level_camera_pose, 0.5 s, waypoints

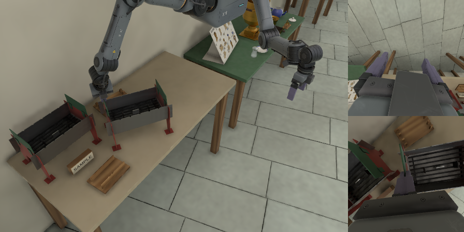R -346 900 1028, -14 93 35, 92 0 39, 3. L 573 866 1027, 0 100 0, -71 0 -70, 94. Base. Camera 1937, 0 71 71, 100 1 0
R413725507486593535592500539003 L643716507500600500429500430094 B500500500

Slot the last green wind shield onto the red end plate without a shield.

R413727507486593535592500539000
